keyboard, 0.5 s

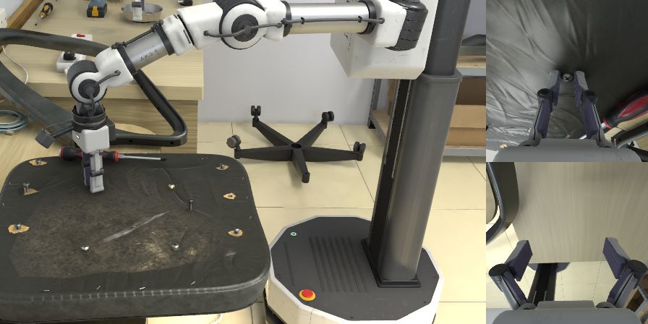R -274 528 1796, 0 100 0, -6 0 100, 96. L -271 676 1106, 0 100 -1, -55 1 84, 20. Camera 767, 3 49 87, 100 -5 0

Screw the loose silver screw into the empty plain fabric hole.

L> a1 q63
